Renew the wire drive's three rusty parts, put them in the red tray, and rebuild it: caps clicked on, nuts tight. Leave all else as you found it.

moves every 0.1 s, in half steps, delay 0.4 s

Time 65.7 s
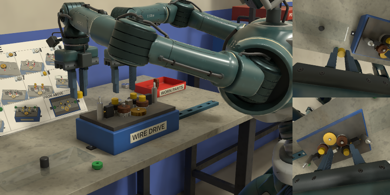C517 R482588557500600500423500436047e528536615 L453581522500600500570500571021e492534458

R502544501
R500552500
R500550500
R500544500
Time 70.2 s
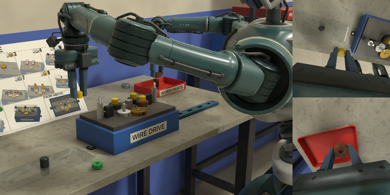C517 R512609683500600500430500429039e586553667 L453581522500600500570500571021e492534458

R498568499
R499552497
R501532498
R500514500
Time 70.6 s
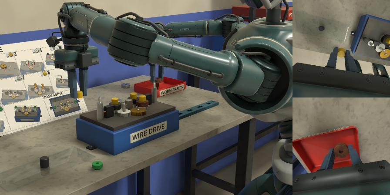C517 R512619683500600500430500429039e585556667 L453581522500600500570500571021e492534458

hold
hold
R500500500
hold
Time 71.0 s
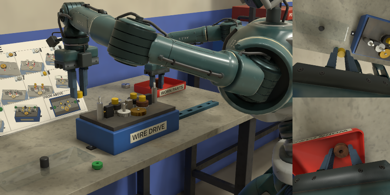C517 R512627683500600500430500429039e584558667 L453581522500600500570500571021e492534458

hold
hold
R500502500500500500511
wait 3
R500498500
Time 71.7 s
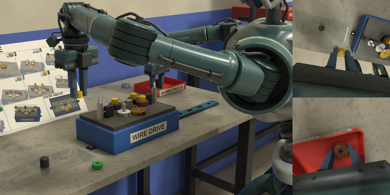C517 R512627683500600500430500429039e584558667 L453581522500600500570500571021e492534458

R498480499500502500500
R495456496498506499506
R479438481495524503500
R459428464492546506500
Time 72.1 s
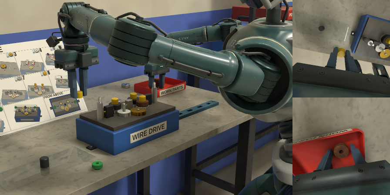C517 R512627683500600500430500429050e584558667 L453581522500600500570500571021e492534458

R442444450487564506500
R435470441483574507500
R429488439481578507500
R429494439478578503500
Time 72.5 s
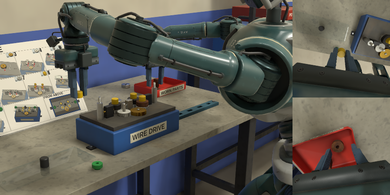C517 R507614679497600497418496443056e582555667 L453581522500600500570500571021e492534458

R429496439476578503500e459496485
R431496440475578500500e461494483
R433494441475574500500
R436496444473570498500
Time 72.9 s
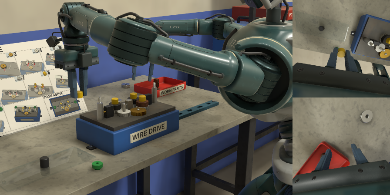C517 R492610665489599488401488499056e573555664 L453581522500600500570500571021e492534458

R447498456478558497500
R462498469484542497500
R478498483490524499500
hold
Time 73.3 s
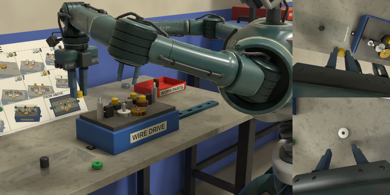C517 R477609652479595479416494555056e563554660 L453581522500600500570500571021e492534458

R500500500
hold
R500502500500500500497
R498520499500500500497
